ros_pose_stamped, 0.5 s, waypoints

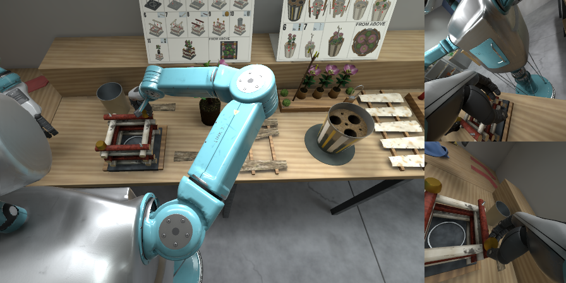R 487 -71 163, 0 -1 -100, 66 76 -1, 19, tips 10 31 124, 24 65 125, 7 65 125. L 379 198 234, 0 1 -100, 68 73 1, 36, tips 15 -22 124, 24 -72 126, 6 -72 125. Base. Camera -15 -300 787, 51 -1 -86, -3 -100 -1
right_pose: {position: {x: 0.4871, y: -0.0713, z: 0.1634}, orientation: {x: 0.350, y: 0.937, z: -0.005, w: 0.001}}
right_gripper: {position: 0.0192}
right_thumb: {thumb_x: 0.0104, thumb_y: 0.0307, thumb_z: 0.1236}
right_index: {index_x: 0.0241, index_y: 0.0645, index_z: 0.1252}
right_middle: {middle_x: 0.0072, middle_y: 0.0653, middle_z: 0.1251}
left_pose: {position: {x: 0.3793, y: 0.1982, z: 0.2336}, orientation: {x: -0.366, y: -0.931, z: -0.004, w: 0.002}}
left_gripper: {position: 0.0356}
left_thumb: {thumb_x: 0.0151, thumb_y: -0.0217, thumb_z: 0.1243}
left_index: {index_x: 0.0243, index_y: -0.0724, index_z: 0.1256}
left_middle: {middle_x: 0.0062, middle_y: -0.0722, middle_z: 0.1249}
base: {forward: 0.0000, left: 0.0000, turn_left: 0.000}

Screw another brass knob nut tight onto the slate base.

right_pose: {position: {x: 0.4887, y: -0.0702, z: 0.1644}, orientation: {x: 0.656, y: 0.755, z: -0.005, w: -0.001}}
right_gripper: {position: 0.0037}
right_thumb: {thumb_x: 0.0241, thumb_y: 0.0686, thumb_z: 0.1045}
right_index: {index_x: 0.0206, index_y: 0.0451, index_z: 0.1182}
right_middle: {middle_x: 0.0055, middle_y: 0.0463, middle_z: 0.1167}
left_pose: {position: {x: 0.3799, y: 0.1983, z: 0.2333}, orientation: {x: -0.366, y: -0.931, z: -0.003, w: 0.002}}
left_thumb: {thumb_x: 0.0151, thumb_y: -0.0209, thumb_z: 0.1250}
left_index: {index_x: 0.0243, index_y: -0.0725, index_z: 0.1248}
left_middle: {middle_x: 0.0062, middle_y: -0.0723, middle_z: 0.1248}
base: {forward: 0.0001, left: 0.0000, turn_left: 0.000}
